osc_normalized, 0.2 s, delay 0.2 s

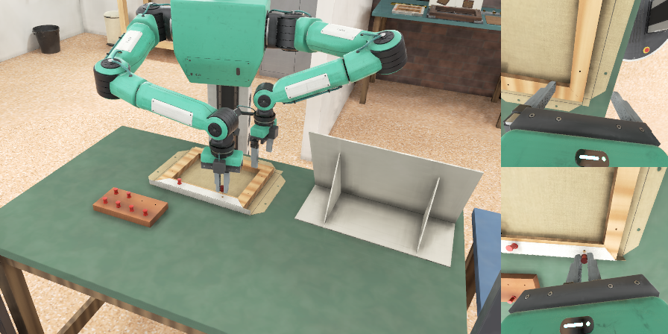R 596 99 59, 0 0 -100, 4 100 0, 12. L 388 195 54, 4 0 -100, -95 30 -4, 110. Base. Camera 1605 290 784, -84 -9 -54, -13 99 3

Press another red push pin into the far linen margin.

[-0.011, 0.006, -0.031, 0.000, 0.000, 0.000, 1.00, 0.000, 0.000, 0.000, 0.000, 0.000, 0.000, -1.00, 0.000, 0.000, 0.000]
